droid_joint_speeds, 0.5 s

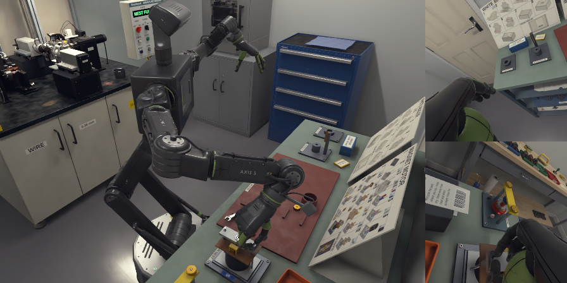R joints 97 67 -108 79 78 -113 152, 393 -547 112, 0 -1 -100, -81 -59 0, 0, tips 18 35 106, 19 56 108, 7 45 63, -10 43 56, -22 42 51. L joints 81 82 -38 136 90 -98 52, 334 303 306, 0 0 -100, -100 0 0, 96, tips 15 12 123, 21 -106 124, 4 -106 125, -13 -107 122, -28 -104 102. Torso joints 436. Base. Camera 376 -1083 775, -13 84 -53, 99 15 -1

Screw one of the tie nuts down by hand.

[-0.03, -0.17, -0.05, -0.55, 0.49, -0.08, 0.60, 1.00, 0.000, 0.000, 0.000, 0.000, 0.000, 0.000, 0.000, 0.000, 0.000, 0.000, 0.000, 0.000, 0.000, 0.000, 0.000, -0.01, 0.01, 0.00, 0.01, 0.00, 0.01, 0.00, 0.00, 0.000, 0.000, 0.000, 0.000, 0.000, 0.000, 0.000, 0.000, 0.000, 0.000, 0.000, 0.000, 0.000, 0.000, 0.000, 0.003, 0.000, 0.000, 0.000]
